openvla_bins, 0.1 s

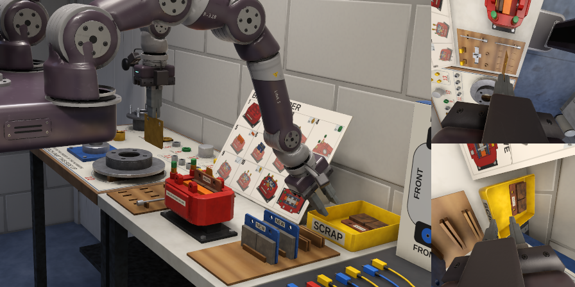R 256 140 1397, 51 70 49, 69 -68 25, 28. L -159 -80 1568, -4 97 25, -84 10 -53, 1. Base. Camera 557, 4 -97 -25

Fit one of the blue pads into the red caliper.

114 125 118 120 123 140 76 128 128 128 128 128 128 1 128 128 128
